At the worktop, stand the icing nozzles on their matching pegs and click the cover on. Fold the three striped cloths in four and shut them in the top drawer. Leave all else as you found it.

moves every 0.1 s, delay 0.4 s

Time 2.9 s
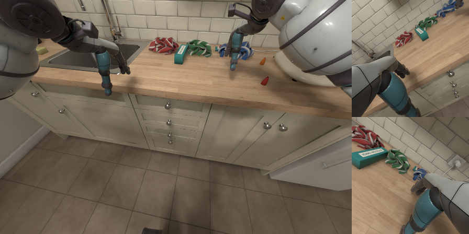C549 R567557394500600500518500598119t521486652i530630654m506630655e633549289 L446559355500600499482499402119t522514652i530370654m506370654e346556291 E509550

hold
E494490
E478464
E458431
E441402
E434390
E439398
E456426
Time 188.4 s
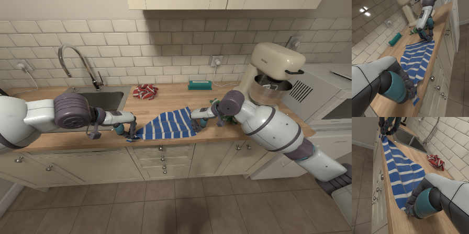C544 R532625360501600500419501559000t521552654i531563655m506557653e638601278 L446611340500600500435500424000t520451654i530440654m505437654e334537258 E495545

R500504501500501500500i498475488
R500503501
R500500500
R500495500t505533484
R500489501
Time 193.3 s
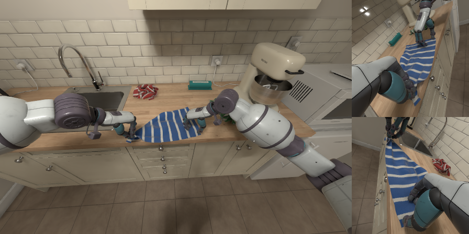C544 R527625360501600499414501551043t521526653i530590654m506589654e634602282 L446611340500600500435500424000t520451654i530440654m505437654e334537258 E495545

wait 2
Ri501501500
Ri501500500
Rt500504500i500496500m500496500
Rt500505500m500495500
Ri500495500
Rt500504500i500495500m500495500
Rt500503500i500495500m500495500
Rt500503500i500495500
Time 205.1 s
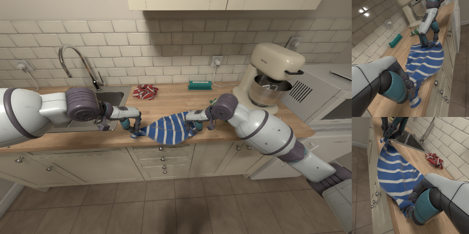C544 R525626357501600499425501566004t522547651i529570653m506573653e634605280 L451610346500600500434500425000t520450653i530440654m505437654e338537266 E495545

hold
Rt500497501
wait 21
Rt500498500
Rt500503499i500499500m500499500
Rt501508498i500496500m500497500
Rt501511497i500494499m500496499
hold
Rt501507498i500495498m500497499
hold
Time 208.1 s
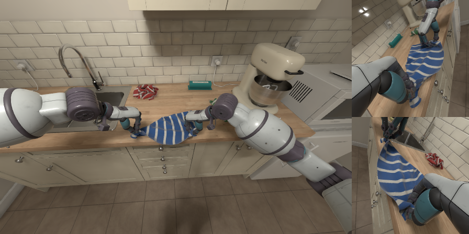C544 R525626357501600499425501566007t522544652i529570653m506573653e634604280 L451610346500600500434500425000t520450653i530440654m505437654e338537266 E495545

hold
Rt500507498
hold
Rm500499500
hold
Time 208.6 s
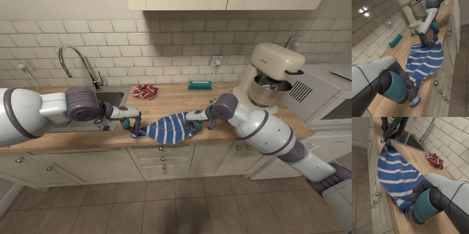C544 R525626357501600499425501566000t522549651i529568653m506569652e634605280 L451610346500600500434500425000t520450653i530440654m505437654e338537266 E495545

hold
R500501500t501507498i500494499
R500498500
R500494500m500498500
R500490500t501509498i500494498
R500488500t501509497i500494498m500498500
R500488500i500493498
R500489500t501510497m500498500
R500489500m500498499
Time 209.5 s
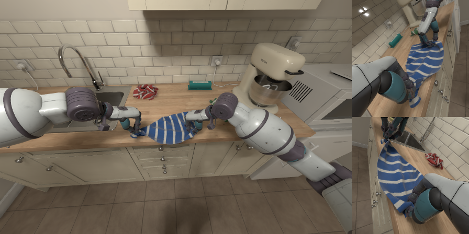C544 R525624357501600499425501566000t522549652i530568654m506567653e634604281 L451610346500600500434500425000t520450653i530440654m505437654e338537266 E495545

R500490500i499492497
R500491500m500498499
R500493500
R500495501
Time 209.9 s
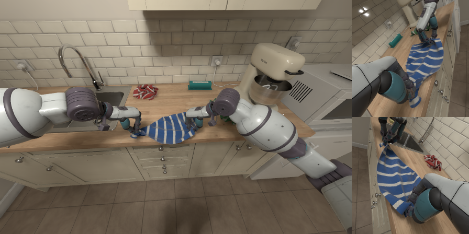C544 R525620357501600499425501566000t522549652i530568654m506566653e634602283 L451610346500600500434500425000t520450653i530440654m505437654e338537266 E495545

hold
R500500500
hold
hold
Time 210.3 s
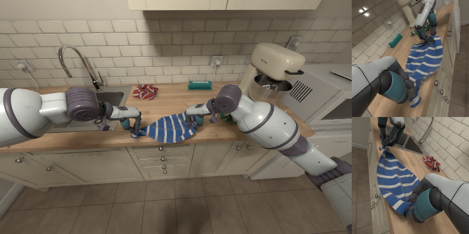C544 R525616357501600499425501566000t522549652i529568654m506566653e634601284 L451610346500600500434500425000t520450653i530440654m505437654e338537266 E495545

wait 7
R501492500500501500500 L501495503
R501484499501501501500 L501489505501499499500
R501476499502501502500 L502482508502498498500
R500471498503502503500 L502479508502498498500
R501467499503502503500 L503476508503498498500e501491501
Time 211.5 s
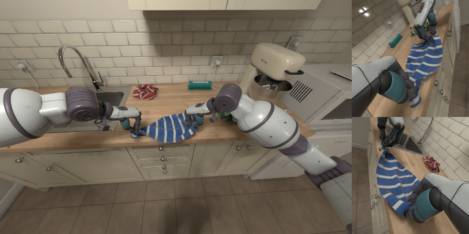C544 R525616357501600499425501566000t522549652i529568654m506566653e634601284 L451610346500600500434500425000t520450653i530440654m505437654e338537266 E495545

R501468498502502503500 L502475507503498498500e500490499
R501468498502502503500 L501474505503497498500
R501468498503503503500 L500473502503497498500
R501468497504503503500 L500473500504498497500
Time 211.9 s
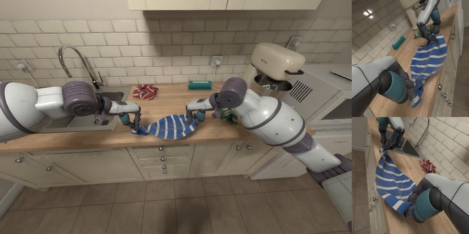C544 R525606357498600502426498567000t522549652i529568654m506565653e635599285 L452604349502600502436503424000t520450653i530440654m505437654e338535266 E495545

R501468497504502504500 L500472499504498497500
R501468497504502504500 L500471499505497497500
R501469497504502504500 L500471498505497497500
R501469497504503504500 L500470497505498497500e497491489
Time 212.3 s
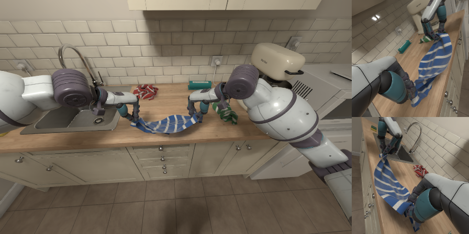C544 R525591356494600507429491570000t522549652i529568654m506565653e636594288 L453591352505600507439509421000t520450653i530440654m505437654e337532264 E495545

R501468496504503504500 L500469497504498497500
R501468495503503503500 L500468497504497497500
R502469496503502503500 L500469496504497497500
R501468496504502504500 L500467495505498497500
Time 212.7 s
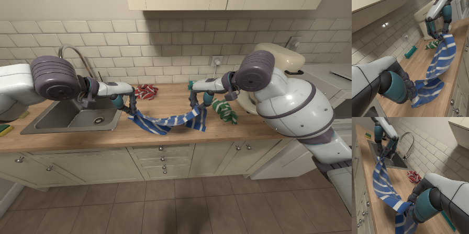C544 R525578355488598513432482571000t522549652i529568654m506565653e637590290 L453579351510598514443517420000t520450653i530440654m505437654e335529260 E495545

R501469495504503504500 L500467494505498497500
R501471495504503503500 L500469492504498497500
R501475495503502503500i500491497 L500472492504498497500
R501480496502501503500 L500477494503498498500
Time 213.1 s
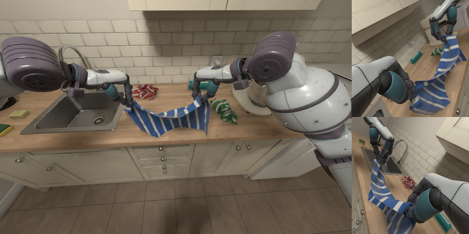C544 R526564354484597519436475573000t522549652i529568654m506565653e637586293 L453566350513597521447525419000t520450653i530440654m505437654e334527256 E495545

R500486498502501502500 L500484496502499499500e500493496
R500493500t501511497 L501491498
Rm500498500
hold
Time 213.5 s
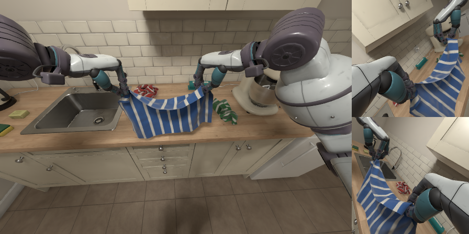C544 R526552352480595525440468573000t522549652i529568654m506565653e637583295 L453553348517595528450532419000t520450653i530440654m505437654e333525252 E495545

R500500500t501511496
Ri500490497m501497499
hold
Rt501512496
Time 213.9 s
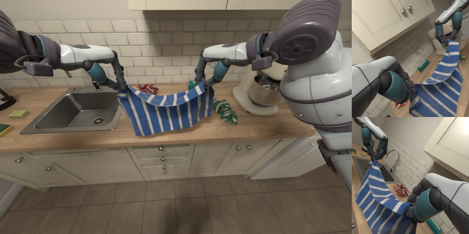C544 R526549351479594527441466573000t522549652i530568654m506565653e637582296 L453549347517594529451533420000t520450653i530440654m505437654e333524251 E495545

hold
Ri499490496
hold
hold
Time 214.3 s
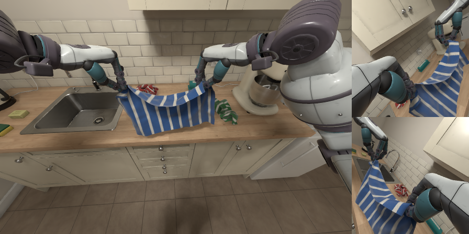C544 R526549351479594526441466573000t522549653i530567655m506564653e637582296 L453549347517594529451533420000t520450653i530440654m505437654e333524251 E495545

hold
hold
hold
hold
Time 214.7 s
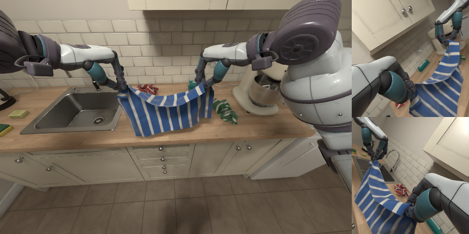C544 R526549351479594526441466573000t522549653i530567655m506564653e637582296 L453549347517594529451533420000t520450653i530440654m505437654e333524251 E495545

hold
hold
hold
hold
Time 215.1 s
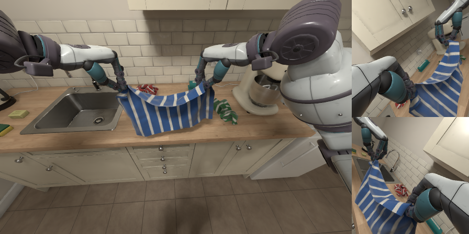C544 R526549351479594526441466573000t522549653i530567655m506564653e637582296 L453549347517594529451533420000t520450653i530440654m505437654e333524251 E495545

hold
hold
hold
hold
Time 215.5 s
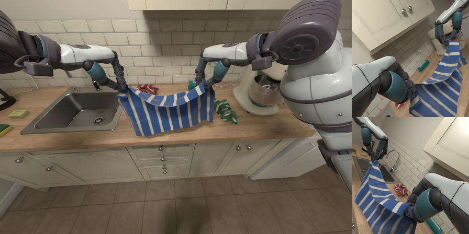C544 R526549351479594526441466573000t522549653i530567655m506564653e637582296 L453549347517594529451533420000t520450653i530440654m505437654e333524251 E495545

hold
hold
hold
hold
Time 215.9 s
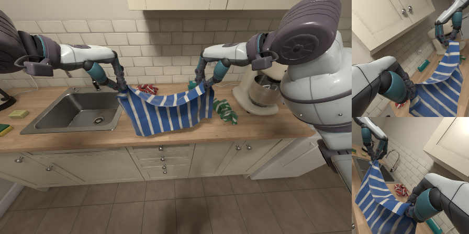C544 R526549351479594526441466573000t522549653i530567655m506564653e637582296 L453549347517594529451533420000t520450653i530440654m505437654e333524251 E495545

hold
hold
hold
hold
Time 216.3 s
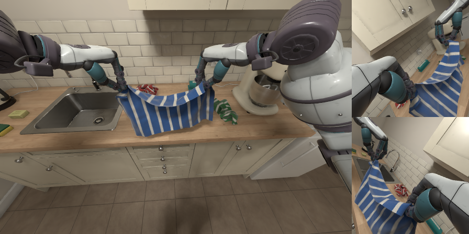C544 R526549351479594526441466573000t522549653i530567655m506564653e637582296 L453549347517594529451533420000t520450653i530440654m505437654e333524251 E495545

hold
hold
hold
hold
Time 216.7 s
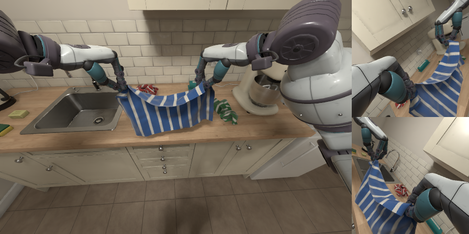C544 R526549351479594526441466573000t522549653i530567655m506564653e637582296 L453549347517594529451533420000t520450653i530440654m505437654e333524251 E495545

hold
hold
hold
hold
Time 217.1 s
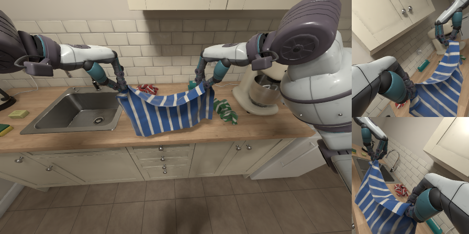C544 R526549351479594526441466573000t522549653i530567655m506564653e637582296 L453549347517594529451533420000t520450653i530440654m505437654e333524251 E495545

hold
hold
hold
hold
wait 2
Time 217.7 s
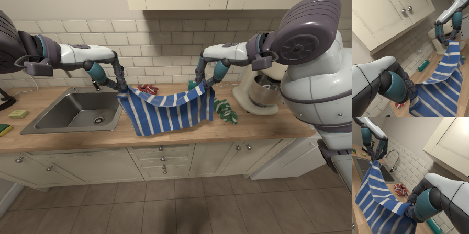C544 R526549351479594526441466573000t522549653i530567655m506564653e637582296 L453549347517594529451533420000t520450653i530440654m505437654e333524251 E495545

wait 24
R501501494498499498500 L500500493498501501500
R501503486496497496500 L500500486495503503500
R501506479493495493500 L500499479493504505500
R502509475492494492500 L501500475491505507500
R502511475491494491500 L501501475489506507500
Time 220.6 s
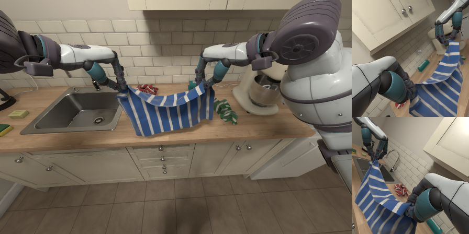C544 R526549350480595525440467573000t522549653i530567655m506564653e637581296 L453549345517595528450532419000t520450653i530440654m505437654e333523251 E495545

R501513478490494491500 L501501479489507507500
R500514484490493491500 L501500485489507507500
R499516490491493491500 L502502490489506507500
R499519495494496494500 L502505495492504505500
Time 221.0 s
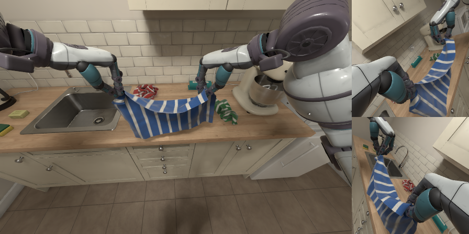C544 R527553340488598514432482571000t522549653i530567655m506564653e638577298 L453549335510598515442518420000t520450653i530440654m505437654e333521251 E495545

R500522499496498497500 L501508499496502503500e504494507
R500527499 L500514500
R500531499 L500520499
R500535499 L500528499499500500500
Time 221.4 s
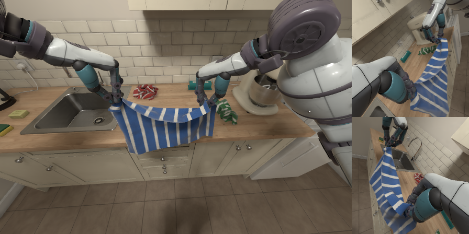C544 R527560335499600502425498566000t522549653i530567655m506564653e636576300 L453550330502600502435502424000t520450653i530440654m505437654e335518256 E495545

R499536500 L500531500
R499534500 L500532501500500500500
R500531500 L500530501
R500525500 L500525500
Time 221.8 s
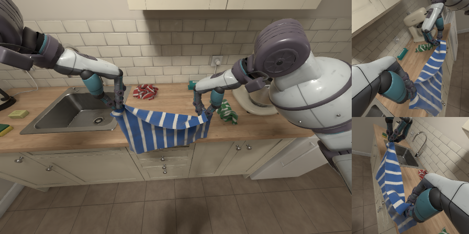C544 R527571334500600500425500566000t522549653i530567655m506564653e637581296 L453557329501600500434501425000t520450653i530440654m505437654e335519256 E495545

R500519500 L500520500e499505499
R500512501 L500514502e500501500
R500507504500501500500 L499510506500499500500
R499503508 L499507512
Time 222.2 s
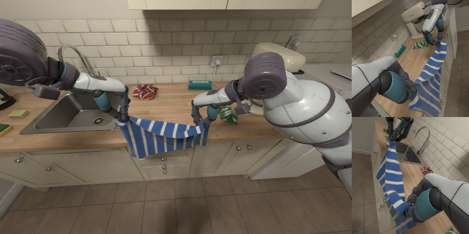C544 R527586334500600500425500566000t522549653i530567655m506564653e641588286 L453571330501600500434500425000t520450653i530440654m505437654e334525256 E495545

R498504511500501500500 L498508517500499500500
R498503516500501500500 L498506523
R498503518500501500500 L498505527500499500500
R499503520500502500500 L497504530500498500500
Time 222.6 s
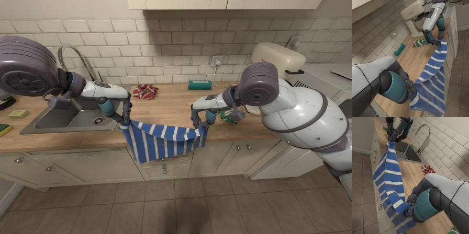C544 R527590336500600500425500567000t522549653i530567655m506564653e641590285 L453576332500600500435500424000t520450653i530440654m505437654e334525257 E495545

R499502521 L497505531e507497516
R498502522501501500500e491505508 L497504532501499500500
R497502522501501500500 L497504532501499500500
R498504521 L497507530
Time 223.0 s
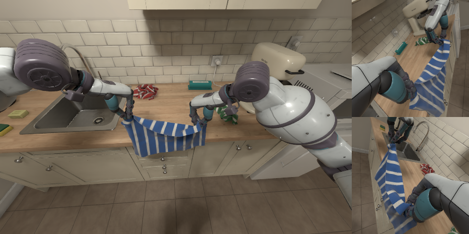C544 R526591343500600499427501568000t522549653i530567655m506564653e638591288 L452578343500600499436500423000t520450653i530440654m505437654e337526263 E495545

R498500521501501500500 L497503529501499500500e507497514
R498502519 L498506526501498500500
R499502518501501500500 L498506523
R499503518 L498506522
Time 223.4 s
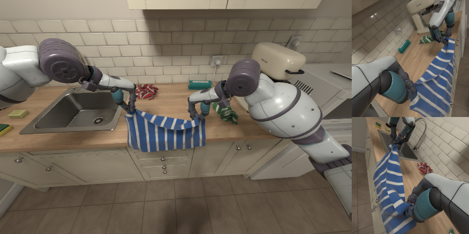C544 R526592351500600499428501569000t522549653i530567655m506564653e635592290 L451580354501600499437500422000t520450653i530440654m505437654e339526269 E495545

R498503518500501500500 L498506522
R498503519 L498506523501499500500
R498503520500501500500 L498506523e507499512
R498503519 L498506522500499500500
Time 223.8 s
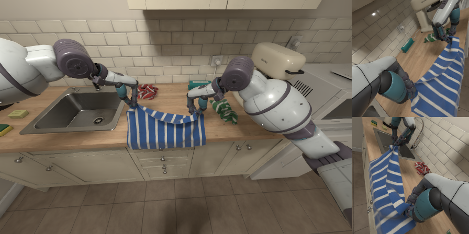C544 R525593361500600500428500570000t522549653i530567655m506564653e631593295 L450583367501600500439500421000t520450653i530440654m505437654e343526276 E495545

R498502519501501501500 L498506521
R499502520 L498507521
R499503520501501500500 L498507522501499500500
R498503520 L498507522
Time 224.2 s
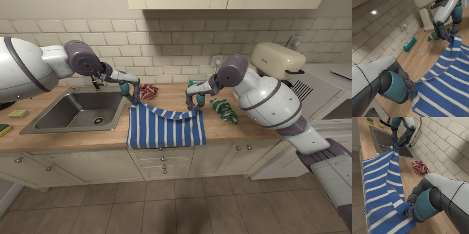C544 R524594368500600499429501571000t522549653i530567655m506564653e628593298 L450585376501600500440500420000t520450653i530440654m505437654e346526281 E495545

R497503520500501500500 L498507521
R498503519 L498507519500499501500e507500510
R499503517 L498506516e506499508
R499501513 L499503513e505501507
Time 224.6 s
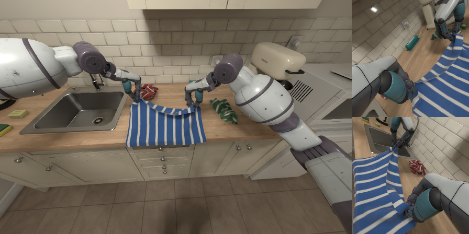C544 R524595377500600500430500572000t522549653i530567655m506564653e625593301 L449588385501600500440500420000t520450653i530440654m505437654e350528286 E495545

R499501509 L499503509e502502503
Le502500503
R500498502501501500500 L500499502
hold
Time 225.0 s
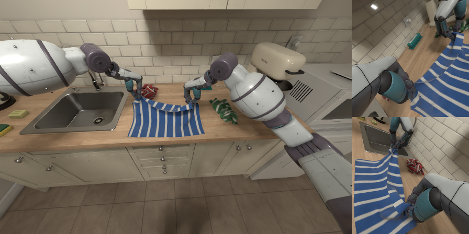C544 R523596384500600499431500572000t522549653i530567655m506564653e621593304 L448591392500600499441500419000t520450653i530440654m505437654e353529290 E495545

R501499500
hold
hold
hold
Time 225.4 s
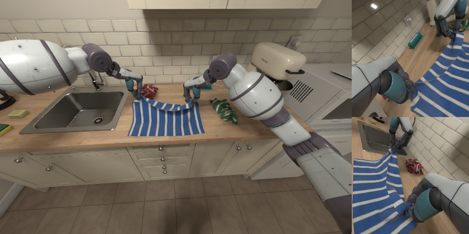C544 R523596386500600500431500572000t522549653i530567655m506564653e621593304 L449591394500600500441500419000t520450653i530440654m505437654e353529291 E495545

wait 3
R499505503 L500503500
R499511507 L500507499
R499516509 L500510499
R499517509500499500500 L500511500
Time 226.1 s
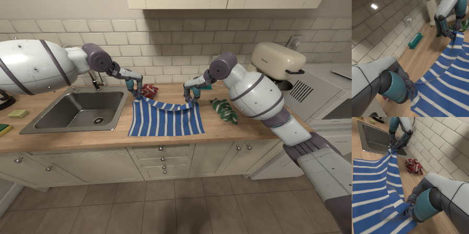C544 R523596385500600500431500572000t522549653i530567655m506564653e621593304 L449591394500600500441500419000t520450653i530440654m505437654e353529291 E495545

R499516506 L500511499
R499513503 L501510498501500499500
R499508499502500502500 L500507494503499498500
R500505494504500504500 L500506490505500497500
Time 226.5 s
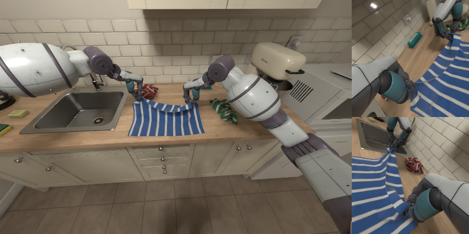C544 R523602389500600500431500572000t522549653i530567655m506564653e620595304 L449594393500600500441500419000t520450653i530440654m505437654e353530291 E495545

R502503489505500505500 L500504484505500496500
R503503486505500505500 L500504480505500496500e486504479
R502502485505500505500 L501504477506500496500e486504478
R502502484505500505500 L501505477506500496500
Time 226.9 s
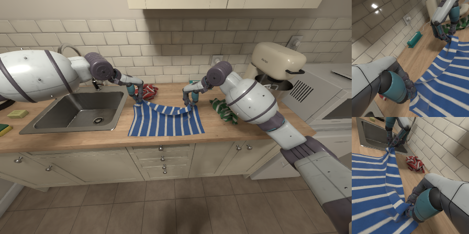C544 R523606389497600502430496572000t522549653i530567655m506564653e621598301 L449598391502600503441504419000t520450653i530440654m505437654e351533288 E495545

R502504485504500505500 L500507478505500496500
R501502488504500504500 L500505481505500496500
R501504489503500504500 L501507481504500496500
R502504490503500504500 L501508482504501497500
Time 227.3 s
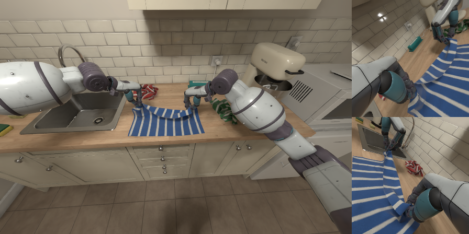C544 R523607383491599510431486571000t522549653i530567655m506564653e627601292 L449600383508599512442514420000t520450653i530440654m505437654e345536279 E495545

R502504490504500504500 L500508482504501497500
R501505490504500504500 L501509483504500497500
R501505491503500503500 L500510483504500497500
R501504491503500503500 L501509483504500497500
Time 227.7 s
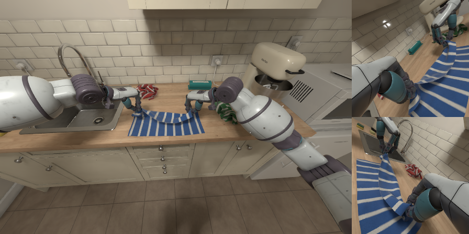C544 R524608379485598515432479570000t522549653i530567655m506564653e630603286 L449602376513598518443522421000t520450653i530440654m505437654e341538273 E495545

R501504492503500503500 L500509485503500497500
R501504493503500503500 L501509486503500497500e496505487
R501503495502500503500 L500507490
R501503496501500502500 L500505493502500499500
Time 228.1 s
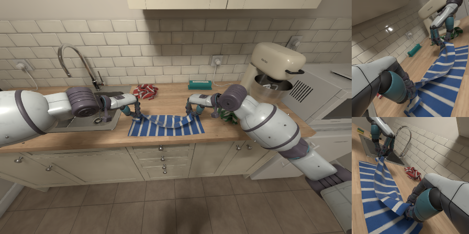C544 R524610375480596521433471569000t522549653i530567655m506564653e634606278 L449606368517595524444530423000t520450653i530440654m505437654e337544263 E495545

R500502498501500501500 L500504496
hold
hold
hold
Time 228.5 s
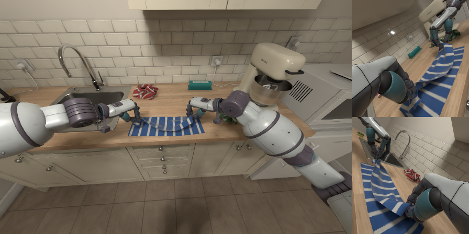C544 R524611373477594524434467568000t522549653i530567655m506564653e636607274 L450609364520594527445534424000t520450653i530440654m505437654e335545260 E495545

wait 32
R500501499 L500502498
R500502498 L501503495
R501504497 L501505493
R501504496 L501506491
R500505496 L501508491
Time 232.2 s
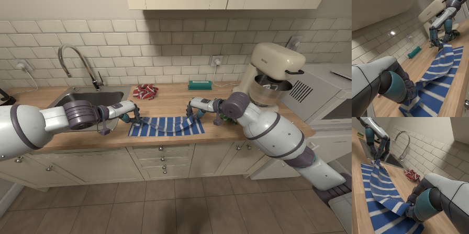C544 R524611372476594524434466567000t522549653i530567655m506564653e636607272 L450610363520594528445534424000t520450653i530440654m505437654e335546259 E495545

R500506497 L501508492500501500500
R500507498500501500500 L501508494
R500507498 L501509495
R500507499499500499500 L500509496499500501500
